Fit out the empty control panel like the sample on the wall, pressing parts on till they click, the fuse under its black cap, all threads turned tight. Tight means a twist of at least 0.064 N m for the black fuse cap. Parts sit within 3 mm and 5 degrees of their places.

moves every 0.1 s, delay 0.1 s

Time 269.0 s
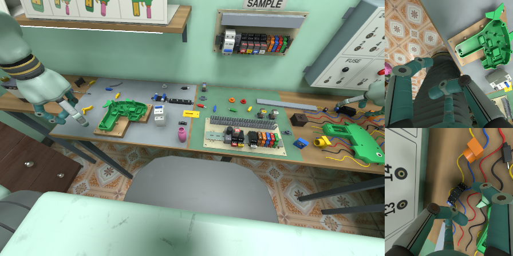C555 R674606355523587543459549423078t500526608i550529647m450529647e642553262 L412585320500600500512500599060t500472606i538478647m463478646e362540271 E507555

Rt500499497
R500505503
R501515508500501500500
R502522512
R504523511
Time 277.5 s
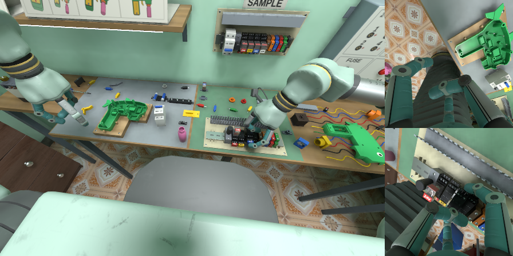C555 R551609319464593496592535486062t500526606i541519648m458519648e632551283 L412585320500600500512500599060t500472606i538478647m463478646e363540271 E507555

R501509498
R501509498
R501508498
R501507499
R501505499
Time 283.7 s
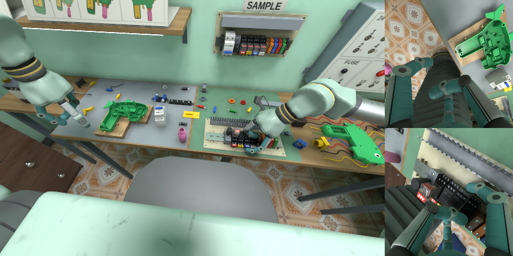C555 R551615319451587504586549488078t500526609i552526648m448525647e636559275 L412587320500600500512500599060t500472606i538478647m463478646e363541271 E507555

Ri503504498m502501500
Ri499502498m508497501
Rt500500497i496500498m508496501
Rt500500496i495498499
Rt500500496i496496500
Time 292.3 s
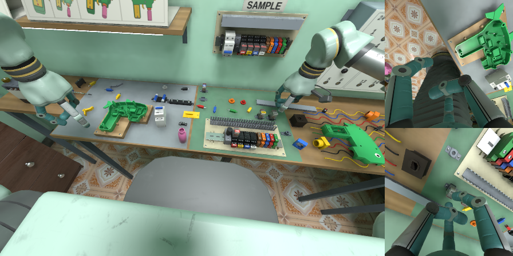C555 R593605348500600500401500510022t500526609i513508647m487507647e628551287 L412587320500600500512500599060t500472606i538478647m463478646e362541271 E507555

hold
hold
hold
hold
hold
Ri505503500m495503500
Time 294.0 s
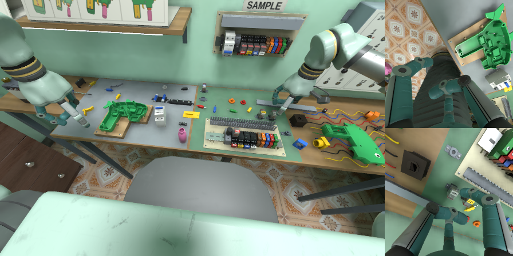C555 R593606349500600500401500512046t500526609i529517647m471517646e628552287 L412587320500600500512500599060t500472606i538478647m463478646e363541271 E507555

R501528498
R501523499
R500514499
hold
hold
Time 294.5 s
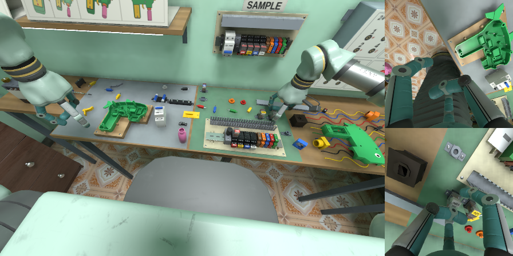C555 R593616348501600500401501511046t500526609i529517647m471517646e628557287 L412587320500600500512500599060t500472606i538478647m463478646e362541271 E507555

hold
hold
Ri491495500m509495500
Ri491495502m509495502
Ri491495502m509495502
Ri490494500m510494501
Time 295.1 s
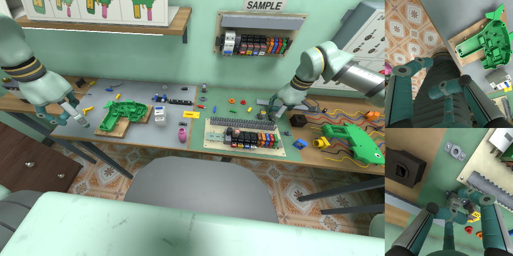C555 R593616349501600500401501511036t500526609i522513648m477513648e628557287 L412587320500600500512500599060t500472606i538478647m463478646e363541271 E507555

Ri489493498m511493498
Ri487493497m513493498
Ri485495496m515494496
Ri483497495
R501500499i483497495
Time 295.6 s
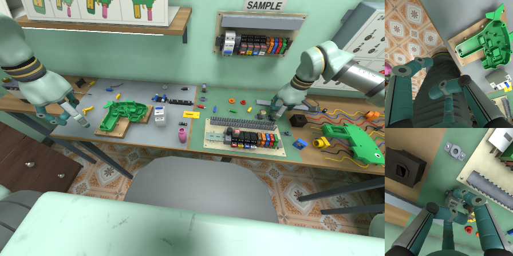C555 R593615349501600500401501511029t500526609i519507649m481508650e629557287 L412587320500600500512500599060t500472606i538478647m463478646e363541271 E507555

Rm515497495
hold
hold
R501493499
R501484499
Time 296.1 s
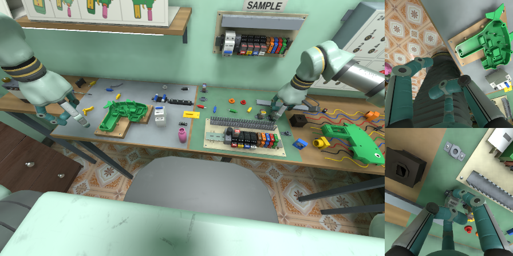C555 R594615349501600500401501511028t500526609i518507650m481507650e629556288 L412587320500600500512500599060t500472606i538478647m463478646e363541271 E507555

R498471497
R492462491
R477462477
R462469463
R452476453
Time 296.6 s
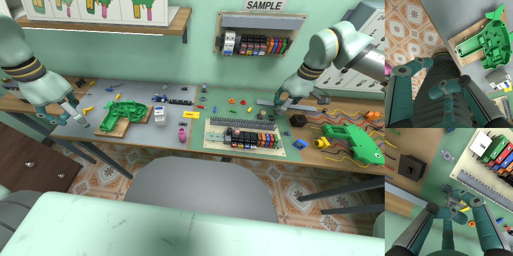C555 R587601342501600500401501511028t500526609i518507650m480507650e629549286 L412587320500600500512500599060t500472606i538478647m463478646e363541271 E507555

R449481450
R449483450
R452488453e489496513
R462499463499501501500
R474512475
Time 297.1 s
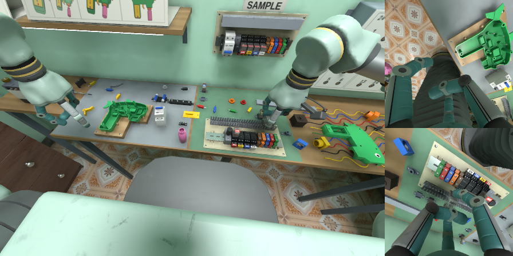C555 R565595321501600501401501512028t500526609i518507650m480507650e627547290 L412587320500600500512500599060t500472606i538478647m463478646e363541271 E507555

R487519487
R495519494
R500512498
hold
hold
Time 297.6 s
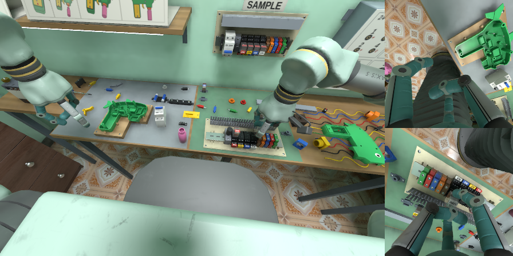C555 R562602318500600500401500512028t500526609i518507650m480507650e625552291 L412587320500600500512500599060t500472606i538478647m463478646e363540271 E507555

hold
hold
hold
hold
R498499499501500497500
R497499499501501495500
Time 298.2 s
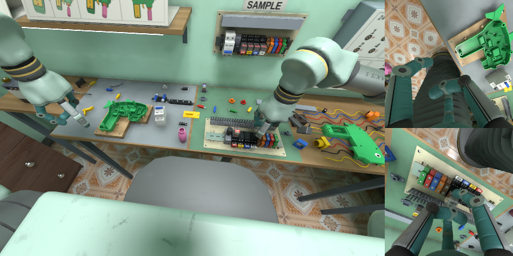C555 R562602318500600500401500512028t500526609i518507650m480507650e625552291 L412587320500600500512500599060t500472606i538478647m463478646e363540271 E507555

R497498499
R499500499
R500506499
R501512499
R501512499
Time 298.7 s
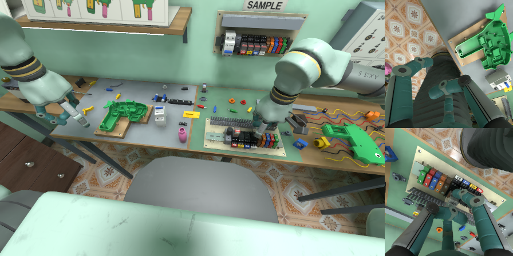C555 R561603318505600500401505513028t500526609i518507650m480507650e624552293 L412587320500600500512500599060t500472606i538478647m463478646e363540271 E507555

R501508499
R500504499
R500503499
hold
R501503499
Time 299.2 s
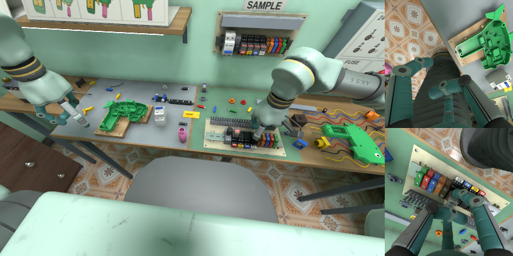C555 R561606319505600501401505513028t500526609i518506650m480506650e624554293 L412587320500600500512500599060t500472606i538478647m463478646e363541271 E507555

hold
hold
R501500499
R501499499
R501499498
R501499498
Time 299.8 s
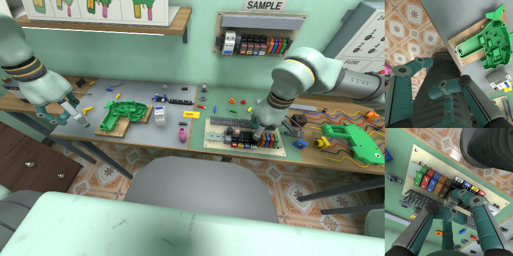C555 R561606319505600501401505513028t500526609i518506650m480506650e624554293 L412587320500600500512500599060t500472606i538478647m463478646e363540271 E507555

R501499497
hold
R501500498
R501501499
R501502499
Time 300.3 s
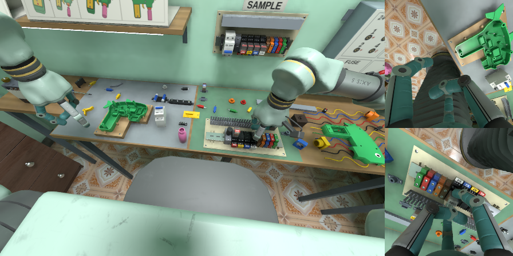C555 R561606318505600500401505513028t500526609i518506650m480506650e624554293 L412587320500600500512500599060t500472606i538478647m463478646e363540271 E507555

hold
R501500499
R501500499
hold
hold
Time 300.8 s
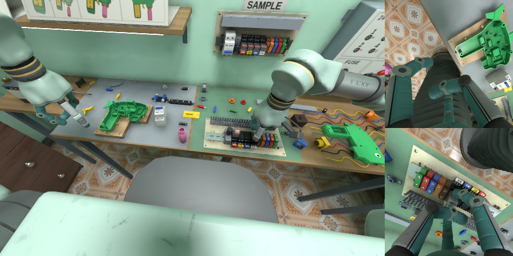C555 R561607318505600501401505513028t500526609i518506650m480506650e624554293 L412587320500600500512500599060t500472606i538478647m463478646e363540271 E507555

hold
R501502499
R501505499
R501507499
R501509499
R501510499
R502512499
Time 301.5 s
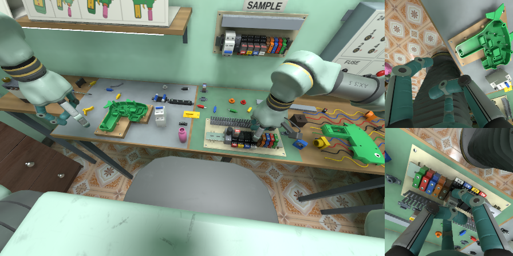C555 R561608319504600501401504513027t500526609i518505649m480505650e624555293 L412587320500600500512500599060t500472606i538478647m463478646e363540272 E507555

R502513499
R502514498
R502513498
R501499499500500500500
R502499499
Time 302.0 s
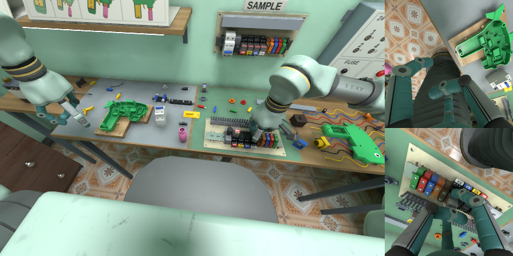C554 R561610319504600501401504513027t500526609i517504649m480504649e624557293 L412587320500600500512500599060t500472606i538478647m463478646e363540272 E507555

hold
Ri484499495
Rm515498495
hold
R501501499500500499500i505504500m494504500
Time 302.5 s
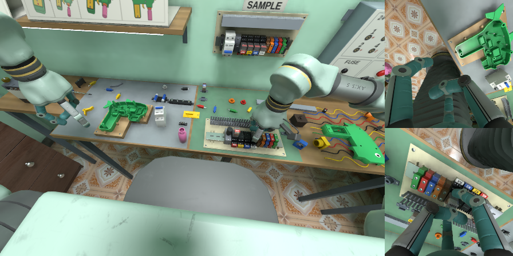C555 R561609319504600501401504513027t500526609i518505650m480506650e624556293 L412587320500600500512500599060t500472606i538478647m463478646e363540271 E507555

Ri510506499m489507499
Ri509505499m491506499
Ri510506499m489507500
Ri507507499m496505499
Ri503506499m499504499
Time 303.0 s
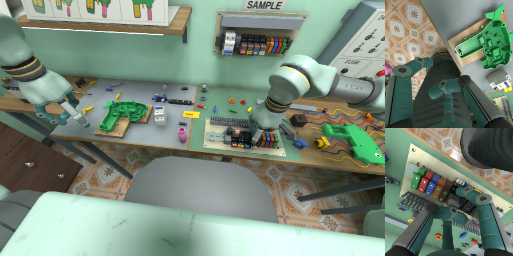C555 R561610318505600501401505513044t500526609i528511648m469513649e624556293 L412587320500600500512500599060t500472606i538478647m463478646e363540271 E507555

Rm502503498
Ri499502499
R501499499
hold
hold
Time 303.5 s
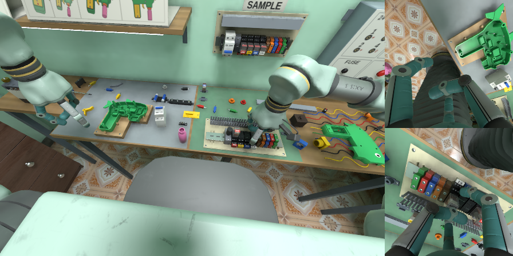C555 R561609318505600501401505513046t500526609i529516647m471516647e624556293 L412587320500600500512500599060t500472606i538478647m463478646e363540271 E507555

hold
R501489498
R502478500
R508466510499500501500
R516463523498500502500
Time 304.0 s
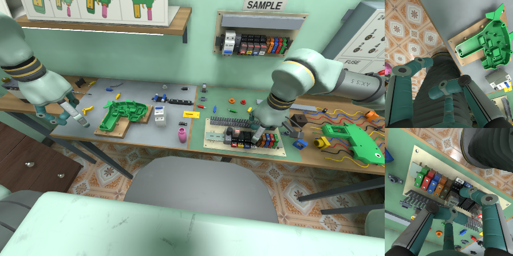C555 R562603319505600501401505513046t500526609i529516647m471516647e624552293 L412587320500600500512500599060t500472606i538478647m463478646e363540271 E507555

R527472539498500503500
R534487551499500504500
R536503554
R534513550
R527517540501499500500
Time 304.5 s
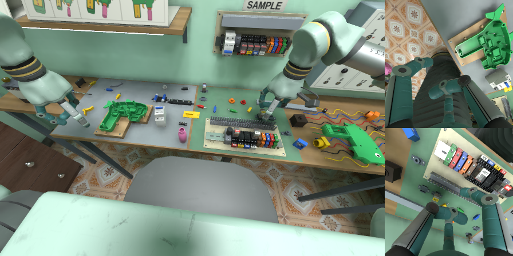C555 R575598340500600498401500513046t500526609i529516647m471516647e624548292 L412587320500600500512500599060t500472606i538478647m463478646e363540271 E507555

R521518531502499500500
R514516520
R508513511
R504508504
hold
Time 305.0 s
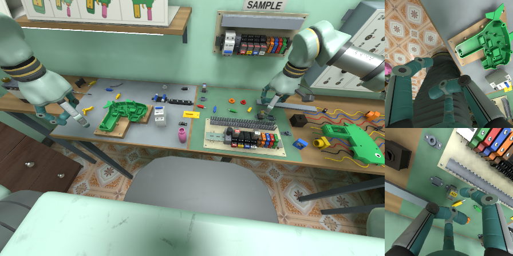C555 R581605349500600499401500512046t500526609i529516647m471516647e623551293 L412587320500600500512500599060t500472606i538478647m463478646e363541271 E507555

hold
hold
R500499499
hold
hold
R500510500
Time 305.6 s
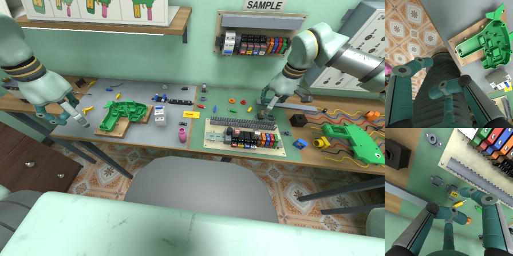C555 R581606350500600500401500512046t500526609i529516647m471516647e623551293 L412587320500600500512500599060t500472606i538478647m463478646e363541271 E507555

R499520500500500501500
R499526500
R500522500
R501514499
hold
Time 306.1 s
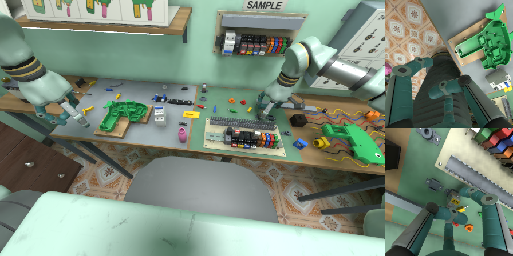C555 R581615350499600500401499512046t500526609i529516647m471516647e623557294 L412587320500600500512500599060t500472606i538478647m463478646e363541271 E507555

hold
hold
R500499499
Ri491495499m508496499
Ri491495502m509495502
Ri491495502m509495502
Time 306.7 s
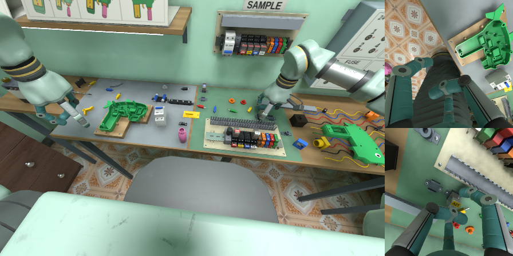C555 R581615350499600500401499512038t500526609i524513647m475514647e623557293 L412587320500600500512500599060t500472606i538478647m463478646e363541271 E507555

Ri490494500m510494500
Ri488494498m512493498
Ri486493496m514492496
Ri484494496m516494496
Ri483496495m517496495
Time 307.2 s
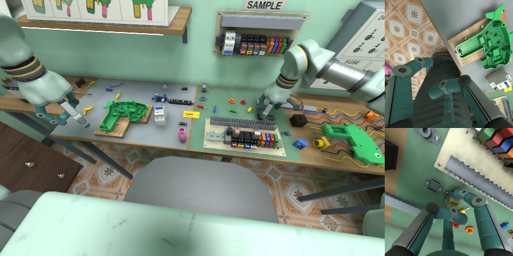C555 R581615350499600500401499512028t500526609i519507649m481507650e623557294 L412587320500600500512500599060t500472606i538478647m463478646e363541271 E507555

hold
hold
R501493499
R501485499
R499471498
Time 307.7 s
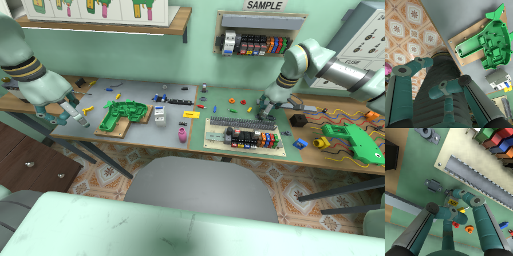C555 R581613350499600500401499512028t500526609i518507650m481507650e623556293 L412587320500600500512500599060t500472606i538478647m463478646e363541271 E507555

R495462494
R481461481
R467466466
R456473456
R453476453
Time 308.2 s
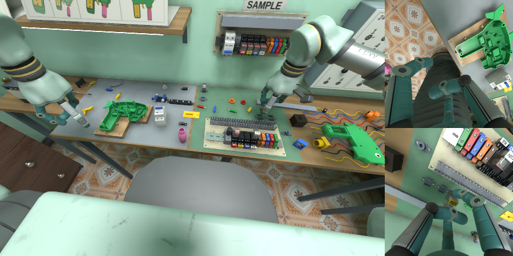C555 R571599341500600500401500512028t500526609i518507650m481507650e623548293 L412587320500600500512500599060t500472606i538478647m463478646e363541271 E507555

R454480453
R456483454
R462490458
R470496465
R482505478
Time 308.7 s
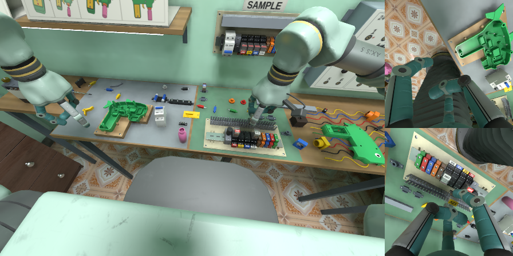C555 R553593322500600500401500512028t500526609i518507650m481507650e618547299 L412587320500600500512500599060t500472606i538478647m463478646e363540271 E507555

R492510489
hold
R501504499
hold
hold
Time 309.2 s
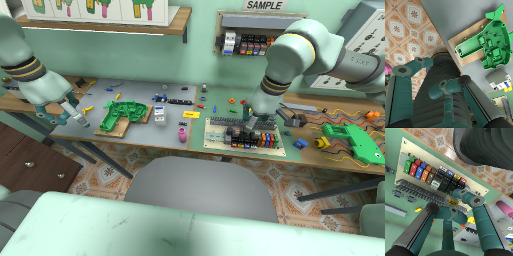C555 R551595319500600500401500512028t500526609i518507650m481507650e617549300 L412587320500600500512500599060t500472606i538478647m463478646e363540271 E507555

hold
R499500500501500499500
R499503501
R499511501
R500519500
R500522499
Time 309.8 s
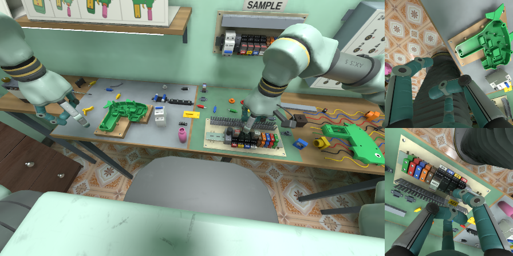C555 R550599320501600500401501512028t500526609i518507650m481507650e616552300 L412587320500600500512500599060t500472606i538478647m463478646e363540271 E507555

R501519499
R501511499
hold
hold
hold
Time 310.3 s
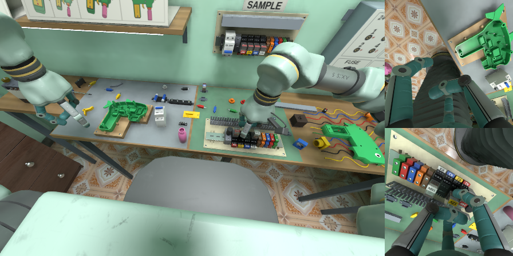C555 R550604320501600500401501512028t500526609i518507650m481507650e616555300 L412587320500600500512500599060t500472606i538478647m463478646e363540271 E507555

hold
hold
hold
R500500498500501499500
R500501498
R500502498
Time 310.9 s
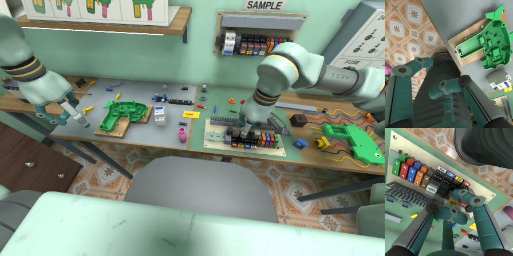C555 R550605320501600500401501513028t500526609i518507650m481507650e616555301 L412587320500600500512500599060t500472606i538478647m463478646e363540271 E507555

R500503498
R501504498
R501504499
hold
hold
hold
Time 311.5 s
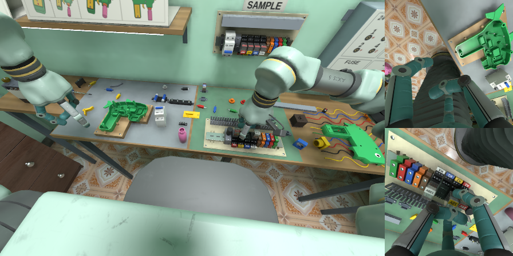C555 R550606320501600500401501513028t500526609i518507650m481507650e616556301 L412587320500600500512500599060t500472606i538478647m463478646e363540271 E507555

hold
hold
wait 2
R501500499
R501499499
hold
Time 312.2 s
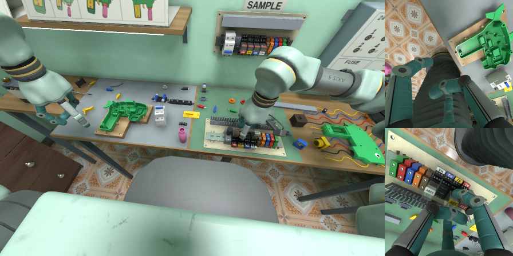C555 R550606320501600500401501513028t500526609i518507650m481507650e616556301 L412587320500600500512500599060t500472606i538478647m463478646e363540271 E507555

R501499500
hold
R501500501
hold
R501501500
hold
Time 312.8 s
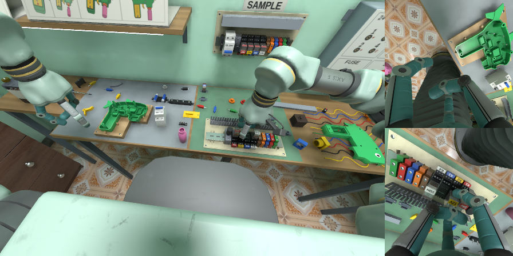C555 R550606320502600500401501513028t500526609i519507650m481507650e616556301 L412587320500600500512500599060t500472606i538478647m463478646e363540271 E507555

R501500498
hold
hold
hold
R500499499
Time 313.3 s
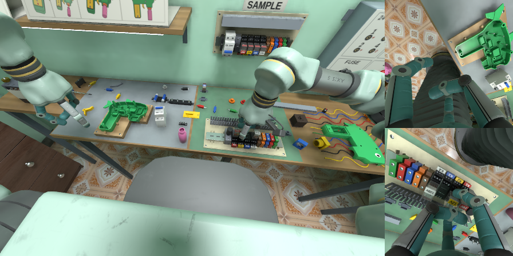C555 R550607320501600500401501513028t500526609i519507650m481507650e616556301 L412587320500600500512500599060t500472606i538478647m463478646e363540271 E507555

hold
hold
R501501499
R501504499
R501506499
